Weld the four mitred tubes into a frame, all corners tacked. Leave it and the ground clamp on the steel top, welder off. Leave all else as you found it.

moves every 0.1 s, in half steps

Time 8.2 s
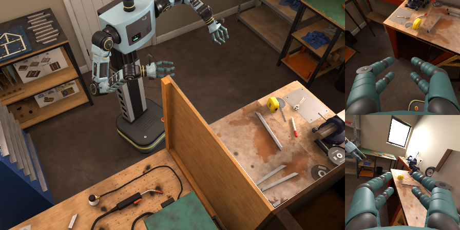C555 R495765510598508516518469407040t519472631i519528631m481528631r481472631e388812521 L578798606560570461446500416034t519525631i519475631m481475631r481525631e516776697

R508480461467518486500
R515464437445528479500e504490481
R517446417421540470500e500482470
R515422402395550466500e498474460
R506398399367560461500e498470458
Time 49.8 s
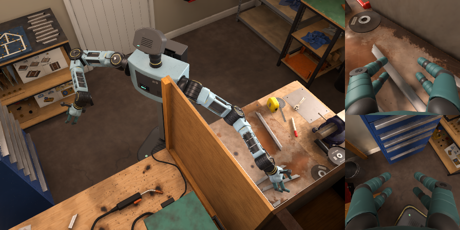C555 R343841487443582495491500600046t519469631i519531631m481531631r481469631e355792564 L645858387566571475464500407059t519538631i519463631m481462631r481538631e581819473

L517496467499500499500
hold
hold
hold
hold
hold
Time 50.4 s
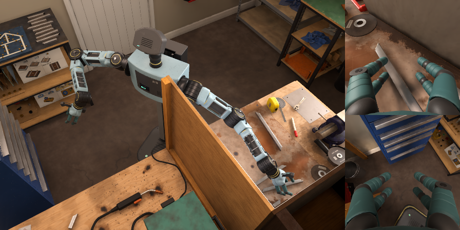C555 R343841487443582495491500600046t519469631i519531631m481531631r481469631e355792564 L647857383566571474464500407059t519538631i519462631m481462631r481538631e580817468

L496470510t500494500i500506500m500506500r500494500
L494446516t500488500i500512500m500512500r500488500
L494444516t500488500i500512500m500512500r500488500e512490519
L496462513t500496499i500506499m500506499r500494499e509492511
Lt500487496i500520494m500520494r500480494
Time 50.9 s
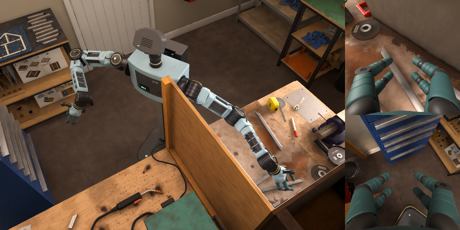C555 R343841487443582495491500600046t519469631i519531631m481531631r481469631e355792564 L646851385566571474464500407037t519527631i519473631m481472631r481527631e581816470

Lt500497500i500505499m500505499r500494499
Lt500490498i500515496m500515496r500485496
Lt500505502i500493502m500493502r500507502
L500498503i500492502m500493502r500508502
Lt500506502m500491503e486520492
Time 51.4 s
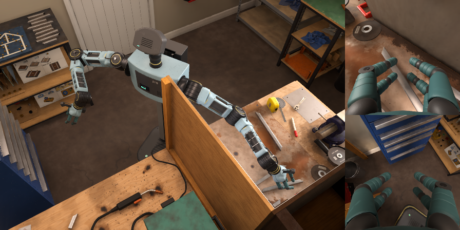C555 R343841487443582495491500600046t519469631i519531631m481531631r481469631e355792564 L646850385566571474464500407027t519523630i519480630m481479630r481520630e582816471

Le470540483
Li500498501e455554472
Le446558464
Le440554458
Le436548452
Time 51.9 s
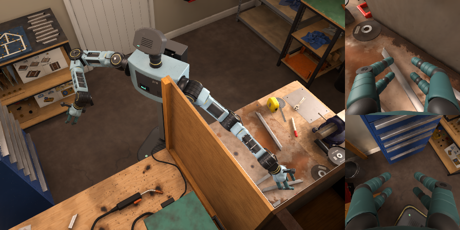C555 R343841487443582495491500600046t519469631i519531631m481531631r481469631e355793564 L646850385566571474464500407034t519525631i519475631m481475631r481525631e574825466

Le434538447
Le447526457
L497500500
hold
hold
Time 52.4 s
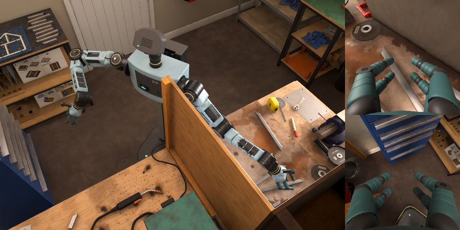C555 R343841487443582495491500600046t519469631i519531631m481531631r481469631e355792564 L646850385566571474464500407034t519525631i519475631m481475631r481525631e565830459

L500498503
hold
hold
L502486504500488500500
L503476506500478500500
L503476506500478500500
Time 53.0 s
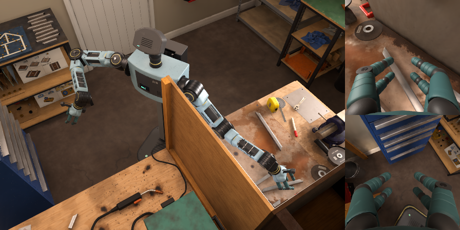C555 R343841487443582495491500600046t519469631i519531631m481531631r481469631e355792564 L646849385567571477468500405034t519525631i519475631m481475631r481525631e565829457

L500484503
hold
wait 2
L500498503
hold
B500503499
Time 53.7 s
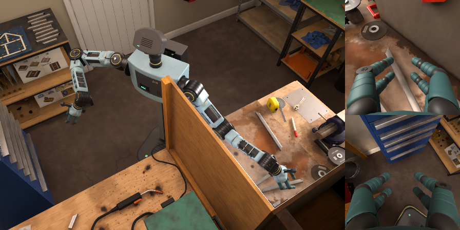C555 R343841487443582495491500600046t519469631i519531631m481531631r481469631e355792564 L646847386568571482474500403034t519525631i519475631m481475631r481525631e565828456

B501507497
B501507497
hold
hold
hold
